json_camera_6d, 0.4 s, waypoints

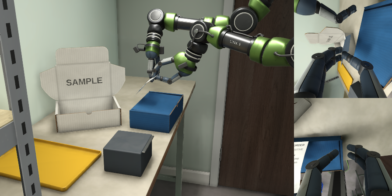R 25 -90 1274, 1 92 39, 26 -38 89, 20, tips 0 -19 146, 12 18 146, -12 19 147. L 38 -83 1128, -84 35 41, 45 88 16, 0, tips 0 4 144, 12 -8 146, -12 -7 146. Base. Camera 1279, 0 -94 -33
{"right": {"position": [0.025, -0.090, 1.274], "rotation": [-0.965, -0.092, 0.247, 0.264, -0.382, 0.886], "gripper": 0.020, "thumb": [0.000, -0.019, 0.146], "index": [0.012, 0.018, 0.146], "middle": [-0.012, 0.019, 0.147]}, "left": {"position": [0.038, -0.083, 1.128], "rotation": [0.307, -0.320, 0.896, 0.450, 0.879, 0.160], "gripper": 0.000, "thumb": [0.000, 0.004, 0.144], "index": [0.012, -0.008, 0.146], "middle": [-0.012, -0.007, 0.146]}, "base": [0.000, 0.000, 0.000]}

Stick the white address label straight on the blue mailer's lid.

{"right": {"position": [0.025, -0.090, 1.274], "rotation": [-0.965, -0.092, 0.246, 0.262, -0.383, 0.886], "gripper": 0.020, "thumb": [0.000, -0.018, 0.145], "index": [0.012, 0.018, 0.147], "middle": [-0.012, 0.018, 0.146]}, "left": {"position": [0.040, -0.084, 1.142], "rotation": [0.310, -0.322, 0.895, 0.451, 0.878, 0.160], "gripper": 0.001, "thumb": [0.000, -0.013, 0.135], "index": [0.012, 0.009, 0.138], "middle": [-0.012, 0.009, 0.138]}, "base": [0.000, 0.000, 0.000]}
